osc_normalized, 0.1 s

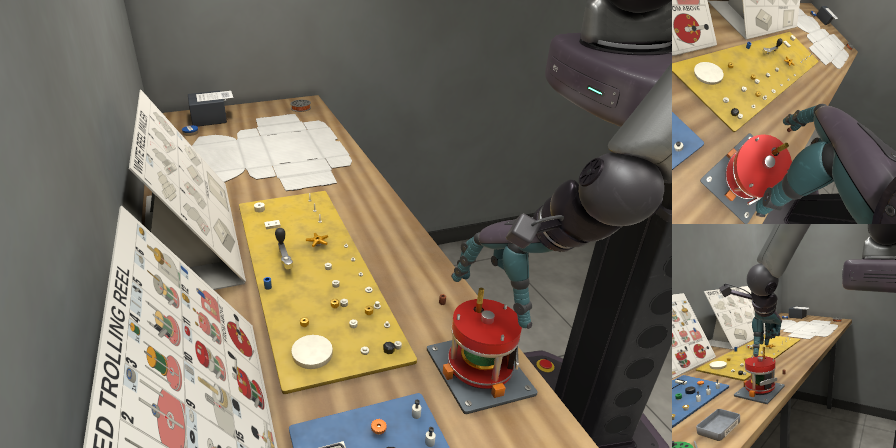R 350 248 149, 7 2 -100, 38 -92 1, 96, tips 15 -13 123, 24 106 124, 6 106 126, -10 40 66, -22 39 60. Base. Camera 629 773 614, -11 -84 -53, -99 15 -3

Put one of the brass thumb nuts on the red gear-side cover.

[-0.001, 0.000, 0.012, 0.000, 0.000, 0.000, -1.00, 0.000, 0.000, 0.000, 0.000, 0.000, 0.000, 0.000, 0.000, 0.000, 0.000, 0.000, 0.000, 0.000, 0.000, 0.000, 0.000, 0.000, 0.000]
